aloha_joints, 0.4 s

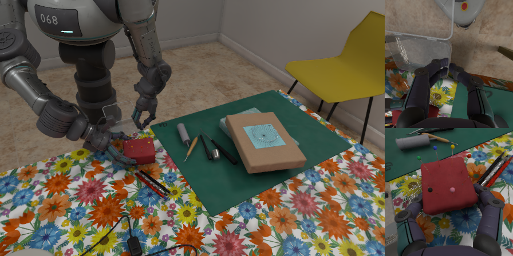R joints 65 -23 91 32 122 47 -166, 313 237 17, -19 80 -57, 97 25 3, 59, tips 0 -35 96, 8 35 98, -8 35 96. L joints 126 8 -21 141 -62 28 -10, 192 227 0, 6 -20 -98, -63 75 -20, 0, tips 0 4 96, 8 -4 96, -8 -4 97. Torso joints 231. Camera 732 415 471, -76 -7 -64, -15 99 7
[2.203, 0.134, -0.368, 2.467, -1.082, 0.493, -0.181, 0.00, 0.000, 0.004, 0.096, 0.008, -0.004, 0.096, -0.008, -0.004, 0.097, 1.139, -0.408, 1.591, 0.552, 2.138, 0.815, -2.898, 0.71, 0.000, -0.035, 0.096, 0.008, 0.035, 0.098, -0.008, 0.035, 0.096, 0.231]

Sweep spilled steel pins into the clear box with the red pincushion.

[2.204, 0.136, -0.368, 2.464, -1.085, 0.491, -0.179, 0.00, 0.000, -0.009, 0.089, 0.008, 0.009, 0.089, -0.008, 0.009, 0.089, 1.147, -0.412, 1.570, 0.542, 2.174, 0.844, -2.913, 0.53, 0.000, -0.030, 0.097, 0.008, 0.035, 0.098, -0.008, 0.027, 0.096, 0.231]
